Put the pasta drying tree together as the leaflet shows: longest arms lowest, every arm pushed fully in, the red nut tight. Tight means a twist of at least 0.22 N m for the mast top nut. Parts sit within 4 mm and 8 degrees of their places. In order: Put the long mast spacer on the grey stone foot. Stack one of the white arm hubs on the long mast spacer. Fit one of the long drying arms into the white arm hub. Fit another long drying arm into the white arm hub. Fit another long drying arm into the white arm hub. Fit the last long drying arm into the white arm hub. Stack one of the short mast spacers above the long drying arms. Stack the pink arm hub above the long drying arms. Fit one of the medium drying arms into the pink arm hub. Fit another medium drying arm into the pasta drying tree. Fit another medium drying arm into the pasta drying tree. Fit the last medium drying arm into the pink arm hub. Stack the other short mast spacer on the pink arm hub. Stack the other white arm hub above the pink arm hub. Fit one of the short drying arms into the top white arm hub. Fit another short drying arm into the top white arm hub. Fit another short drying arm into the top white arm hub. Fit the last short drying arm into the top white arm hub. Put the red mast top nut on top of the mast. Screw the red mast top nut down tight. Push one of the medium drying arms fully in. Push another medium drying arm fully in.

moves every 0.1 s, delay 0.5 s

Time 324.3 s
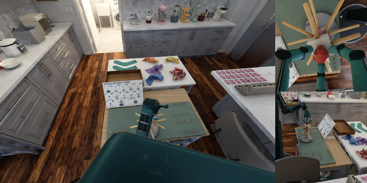C550 R524673339499600500451500413041t500471652i525514653m475514653e497642267 E425550

R500500500500509500500t500512500i490494500m511494500
R500500500500515500500t500503499i496497498m505497498
R500501500500532500500t500507496i490494494m511494494
R500501499500548500500t500512493i483490490m518490489
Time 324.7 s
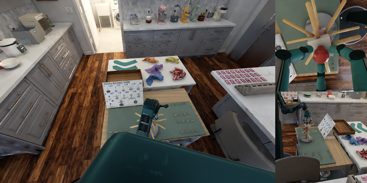C550 R524673339500600500451500413041t500471652i525514653m475514653e498642267 E425550

R500500500500557499500t500512494i485491492m516491491
R500500500499559499500t500513494i484491491m517490490
R500499500499559500500m517490491
R500499500500555500500i484491492
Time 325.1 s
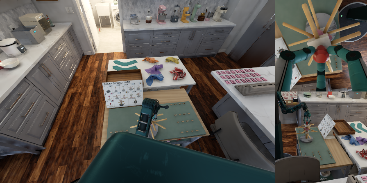C550 R524672339499600500436500423032t500476653i521512653m479512654e496641268 E425550

R500499500500535499500
R501498500500514499500
Rt500510496i487492494m514492493
Rt500508497i489494495m511493495
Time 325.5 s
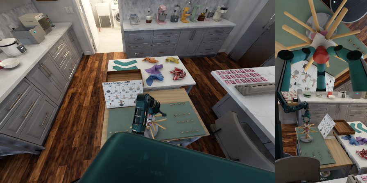C550 R524673339500600500400500492030t500477652i520511652m479512652e495636278 E425550

Rt500507497i491495496m509494496
R501499500500498500500t500502499i497498499m503498499
R500499500500496500500t500499500i500500499m499500500
R500499500500492500500t500499500i501500500
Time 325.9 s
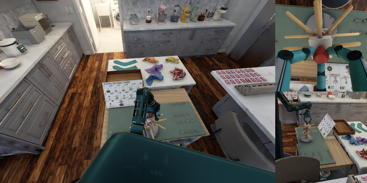C550 R524673339500600500406500534030t500477652i520512652m479512652e496633282 E425550

R500500500500486500500t500498500i501500500m499501500
R500500500500469501500t500498500i501501500m498501500
R500500499500452501500t500498500
R500500499500443500500
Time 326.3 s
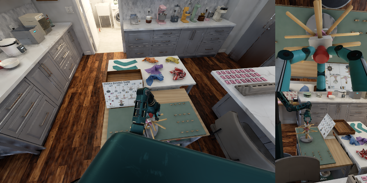C550 R524673339500600500405500532032t500476652i521512652m479512652e496633282 E425550

R500500499501441500500
R500500499501440500500t500499500i502501500
R501500499501444500500m499501500
R501500500501464500500t500499500
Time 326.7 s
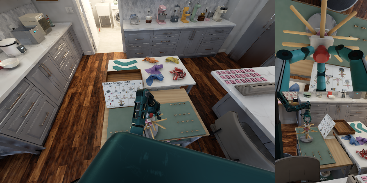C550 R524673339499600500400499501037t500473652i523513653m477513653e495637277 E425550

R500500500501486500500
hold
R500500500500500500500
R500500500
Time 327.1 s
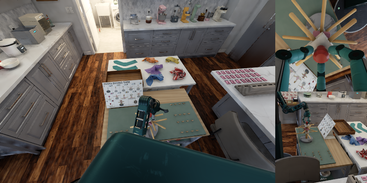C550 R524673339500600500433499426039t500472652i524514652m476514653e497641268 E425550

Rt500502500i498499500m503498500
R500500500500502500500t500508500i493496500m508496500
R500500500499505500500t500511500i490494500m511494500
R500500500499509500500t500504500i497499499m502499499
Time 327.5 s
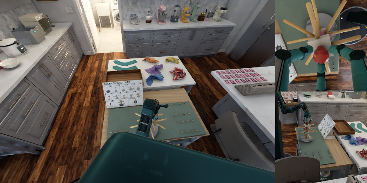C550 R524673339500600501451500413041t500472652i525514652m475514653e497642266 E425550

R500501499499515500500t500502498i495497497m506496496
R500502499500531500500t500505496i491495494m511494493
R500501500500548500500t500508495i489494494m513492493
R500500500500557500500t500509496i489494495m513492494
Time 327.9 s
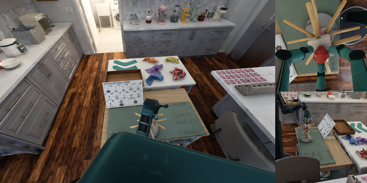C550 R524673339500600500449500414033t500476652i522513653m478513653e497642267 E425550

R500499500500559500500t500510496i487493494m515491493
R500499500500559500500t500511496i486492493m516490492
R500499500499555499500t500511495
R500499500499535499500i485492493
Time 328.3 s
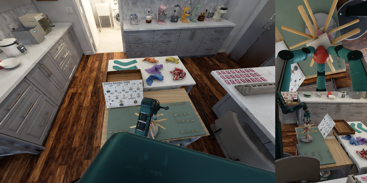C550 R524673339499600500424499435031t500476652i520512652m479512652e496640270 E425550

R500499500500514500500
hold
hold
hold
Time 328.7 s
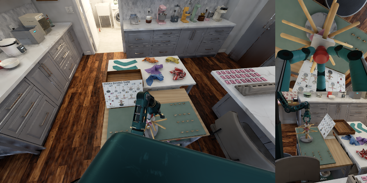C550 R524673339499600500401499513031t500477651i520512651m479512652e496635281 E425550

hold
R500498500
hold
hold
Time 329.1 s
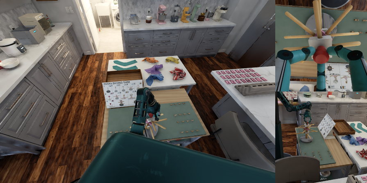C550 R524673339499600500406499534031t500477651i520512651m479512652e496633282 E425550

R500498500500498500500t500506498i492496497m508495497
R500498500500495500500t500499500i499500500m501500500
R500498500500492500500i501500500m499500500
R500499500500486500500t500499500i501501500m499501500
R500500500500469500500t500498499i501501499m498501499
R500500500500452500500t500499500
R500500499500443500500t500499500
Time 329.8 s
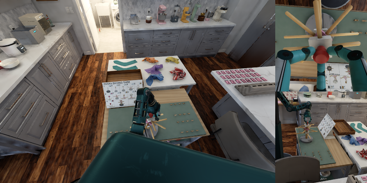C550 R524673339499600500405499532031t500476651i521512652m479512652e496633282 E425550

R500500499500441500500t500501500
R500500499501441500500
R501500499501445500500t500499500i501501500m499501500
R501500499501464500500m499501501
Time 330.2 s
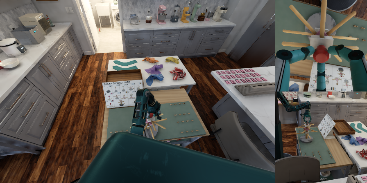C550 R524673339499600500400499500036t500474651i523513652m477513652e495637277 E425550

Ri501501501
R500501500t500499501
Rt500499501
Rt500501501i498499500m502499500
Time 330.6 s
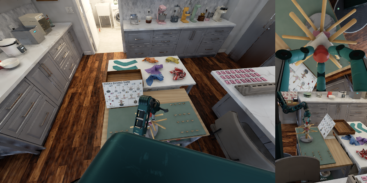C550 R524672339500600499433499426037t500474651i523513651m476514652e497641268 E425550

R500500500500502500500t500507500i494496500m507496500
R500500499500505500500t500512500i490494500m511494500
R500500500500509500500t500503499i497498499m504498499
R500500500500515500500t500506496i491495495m509495494
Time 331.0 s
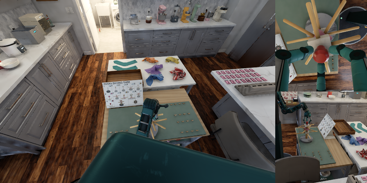C550 R524673339500600500451500413040t500472652i524514652m475514653e497642267 E425550

R500501499499532500500t500511493i485491491m516491490
R500500500499548500500t500513494i483490491m518490490
R500499500500557500500i485491492
R499499500500558499500
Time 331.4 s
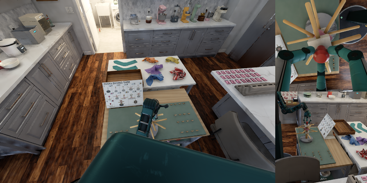C550 R524672339500600500447500415032t500477654i521512654m478512654e497642267 E425550

R499499500500559499500
R500499500500555499500
R500499500500536500500
hold
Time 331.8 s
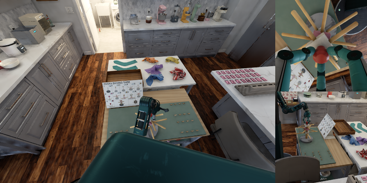C550 R524673339499600499412499452030t500477651i520512652m479512652e495639272 E425550

hold
hold
R500499501500498500500t500506498i492495497m509495497
R500499501500496500500t500499500i499500500m501500500
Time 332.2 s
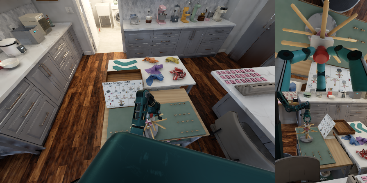C550 R524673339500600500404500529030t500477652i520511652m479512652e496634282 E425550

R500499500500492500500i501500500m499500500
R500499500500486500500t500499500i501501500m499501500
R500500500500469500500t500498499i501501499m498501499
R500500500500452500500
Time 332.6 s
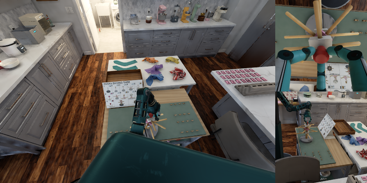C550 R524673339500600500406500533030t500477652i520512652m479512652e496633283 E425550

R500500499500442500500i501500499
R500500499500441500500
R500500499501441500500
R501500499501445500500t500499501i501501501m499501501
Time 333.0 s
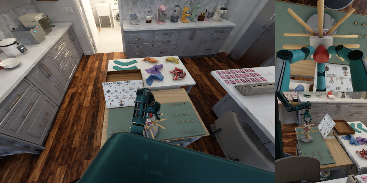C550 R524672339500600500402500518035t500475652i522513652m478513652e495635279 E425550

R501500500501464500500
Rt500498501
Ri501500500
R500500499500500500500
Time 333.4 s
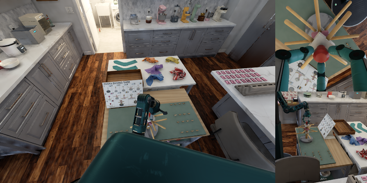C550 R524673339500600499419499441037t500473651i523513651m476514652e496641270 E425550

hold
hold
R500500500
hold
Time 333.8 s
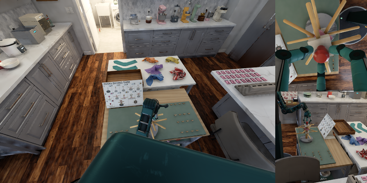C550 R524672339500600500450500413040t500472652i524514652m475514652e497642267 E425550

hold
R500501500
hold
hold
hold
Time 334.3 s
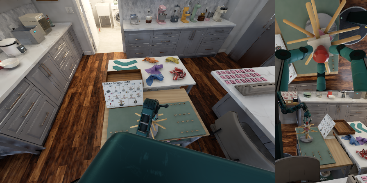C550 R524673339500600500451500413041t500471652i525514652m475514652e497642267 E425550

R500500500500502500500t500505500i496498500m505497500
R499500500500504500500t500510500i491495500m510494500
R499500500500508500500t500511500i490494500m510494500
R500500500500515500500t500500499i499499499m503498498
R500501499500532501500t500503497i494496496m507496495
R500501499500548500500t500508495i489493493m513492492
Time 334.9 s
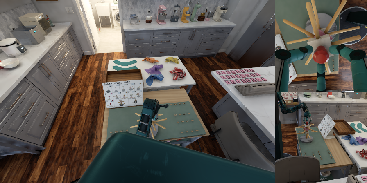C550 R524673339500600500450500413041t500471652i525514652m475514652e497642267 E425550

R500500500499557500500t500512495i486492493m515491492
R500499501499559500500t500513494i486492492m517490491
R500499500500559500500i486492493
R500498500500554499500t500512495m516490492
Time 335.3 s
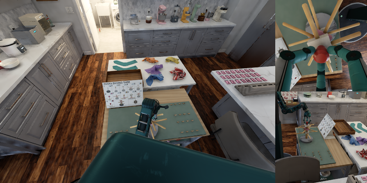C550 R524673339500600500436500423033t500475653i521512653m479512654e496641268 E425550

R500498500500535499500
hold
R501498500500502500500t500510496i489493494m513492493
Rt500508497i490494496m511493495
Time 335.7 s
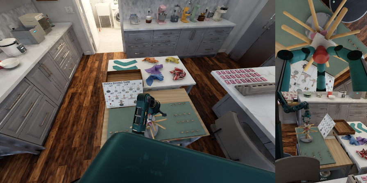C550 R524673339499600500400499492031t500476651i520512651m480512652e495636278 E425550

Rt500506498i493496497m508495496
R500498500500498500500t500502499i497498499m503498499
R500499500500496500500t500499500i500500499m499500500
R500499500500493500500i501500500
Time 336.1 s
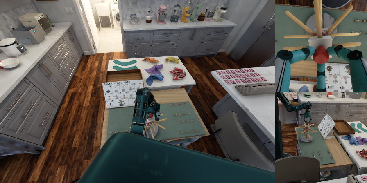C550 R524673339500600500406500533031t500476651i520512651m480512652e496633282 E425550

R500499499500486500500t500498500i501500500m498501500
R500500499500469500500
R500501500500452501500
R500501499500443500500
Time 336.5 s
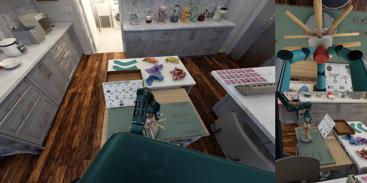C550 R524673339500600500405500531032t500475652i521512652m479512652e496634282 E425550

R500500499500441500500
R500500499500440500500
R501500500501444500500i501501500m498501500
R501500500501464500500t500499500i502501500
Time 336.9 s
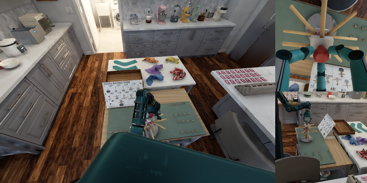C550 R524673339500600500400500500036t500473652i522513652m477513652e495637276 E425550

R501500500501486500500
Rt500498500
Ri501501500
Rt500502500i498499500m502499500
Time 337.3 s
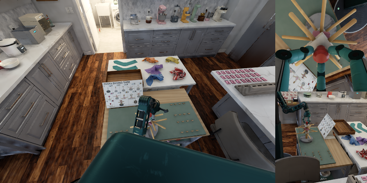C550 R524673339500600499433499425037t500473652i523513652m477513652e497641268 E425550

R500500499500503500500t500508500i493496500m507496500
R500500499500505501500t500511500i490494500m510494500
R500500500500509501500t500508501i493496500m507496500
R500500500500516500500t500502498i496497497m505497497
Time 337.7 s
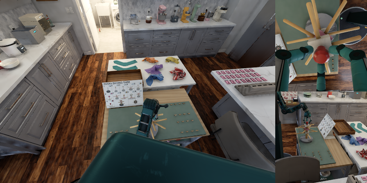C550 R524673339500600500451500413040t500472652i524514652m475514652e497642266 E425550

R499501499499532500500t500506495i489494493m512493492
R499501500499548500500t500512493i483490490m518489489
R500500500500557500500t500513494i485491492m517490491
R500499500500559499500m516491492
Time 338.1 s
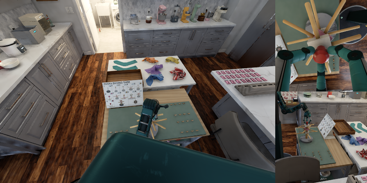C550 R524673339499600500447500415032t500476653i521512654m478512654e497642267 E425550

R500499500500559500500t500512495
R500499500499555500500
R501498500499535500500
R501498500499514499500
